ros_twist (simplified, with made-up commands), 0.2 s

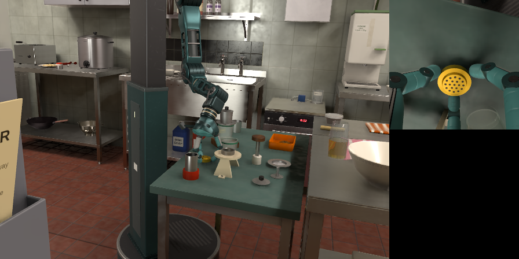R -21 -362 817, 0 -1 -100, 91 42 0, 47, tips 0 -30 153, 29 17 152, -28 16 152. Base. Camera -676 -1467 1278, 46 85 -26, 88 -47 3

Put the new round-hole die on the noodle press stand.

twist: {linear: {x: 0.000, y: 0.000, z: 0.000}, angular: {x: 0.00, y: 0.00, z: 0.00}}
gripper: {position: 0.042}
thumb: {thumb_x: 0.000, thumb_y: -0.013, thumb_z: -0.005}
index: {index_x: -0.013, index_y: -0.008, index_z: 0.000}
middle: {middle_x: -0.002, middle_y: 0.007, middle_z: 0.000}
cmd_vel: {linear: {x: 0.000, y: 0.000}, angular: {z: 0.00}}
